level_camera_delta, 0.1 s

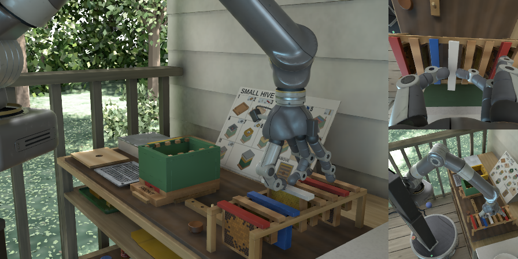R 196 305 795, 3 100 3, 80 -4 59, 12, tips 0 -20 158, 30 107 171, 0 15 160, -30 109 169. Base. Camera 445, 0 23 97, 100 0 0

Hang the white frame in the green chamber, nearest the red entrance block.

R497455502500500500488t500508496i500501499m500489494r500492505 B500500500
